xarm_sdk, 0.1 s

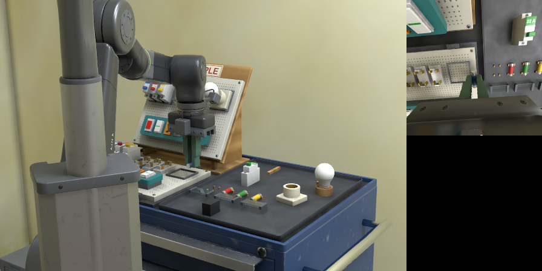R 451 -366 66, -1 0 -100, -84 -54 0, 10. Base. Camera -986 140 547, 90 -34 -26, -36 -93 -2
arm.set_servo_cartesian([451.3, -366.2, 65.8, 179.8, 0.3, -57.0])
arm.set_gripper_position(80)
base.move(0.0, 0.0, 0.0)

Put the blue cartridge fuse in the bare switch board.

arm.set_servo_cartesian([490.2, -344.3, 71.8, 180.1, 0.2, -57.0])
arm.set_gripper_position(0)
base.move(-0.1, 0.2, 0.0)
